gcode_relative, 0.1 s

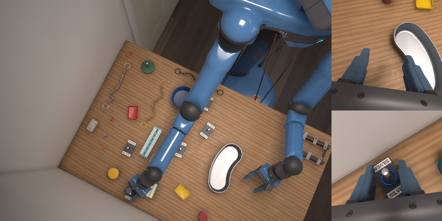R 731 -577 51, 50 -48 -72, -69 -72 0, 41. L 621 -33 148, 42 -50 -76, -76 -65 0, 60. Base. Camera 540 -410 1526, -15 -3 -99, -10 100 -1

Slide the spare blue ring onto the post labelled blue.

T1 G91 G1 X0.4 Y0.6 Z-4.9
